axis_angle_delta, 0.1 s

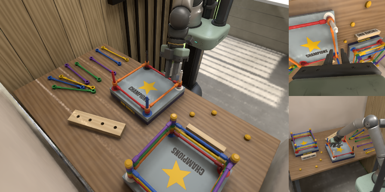R 558 236 162, 38 19 -90, 7 97 23, 24. Base. Camera 1035 531 654, -49 -46 -74, -67 74 -2

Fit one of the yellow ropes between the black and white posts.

position: -0.6 -3.5 2.7; rotation: 0.19 0.43 -0.88 6.2; gripper: 2.4
base: 0.0 0.0 0.0
